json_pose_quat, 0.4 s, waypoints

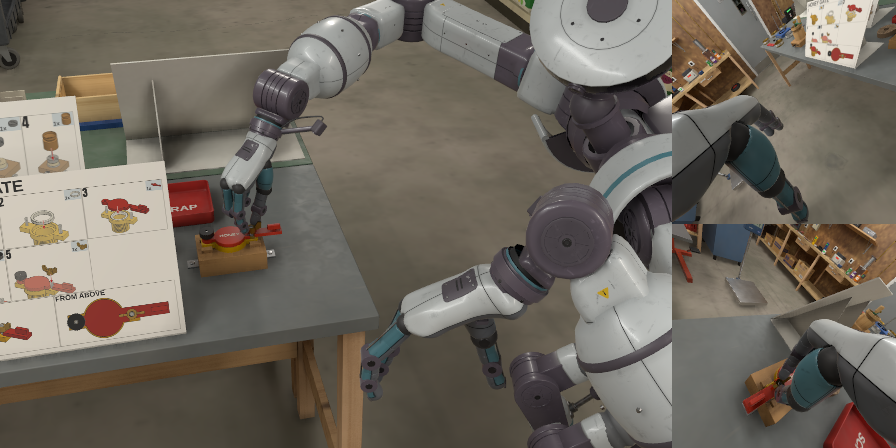R 758 -112 86, 2 4 -100, 66 75 4, 3, tips 20 40 153, 24 73 155, 8 54 84. L 479 496 265, 0 0 -100, -100 0 0, 119, tips 21 14 152, 30 -130 154, 6 -130 154. Base. Camera 606 1170 925, -1 -83 -55, -100 1 0
{"right": {"position": [0.758, -0.112, 0.086], "rotation": [0.002, 0.351, 0.936, 0.021], "gripper": 0.003, "thumb": [0.020, 0.040, 0.153], "index": [0.024, 0.073, 0.155], "middle": [0.008, 0.054, 0.084]}, "left": {"position": [0.479, 0.496, 0.265], "rotation": [0.000, 0.707, -0.707, 0.000], "gripper": 0.119, "thumb": [0.021, 0.014, 0.152], "index": [0.030, -0.130, 0.154], "middle": [0.006, -0.130, 0.154]}, "base": [0.000, 0.000, 0.000]}

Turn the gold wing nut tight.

{"right": {"position": [0.756, -0.112, 0.084], "rotation": [0.006, 0.582, 0.813, 0.020], "gripper": 0.000, "thumb": [0.022, 0.042, 0.153], "index": [0.024, 0.072, 0.155], "middle": [0.008, 0.054, 0.089]}, "left": {"position": [0.480, 0.496, 0.265]}}
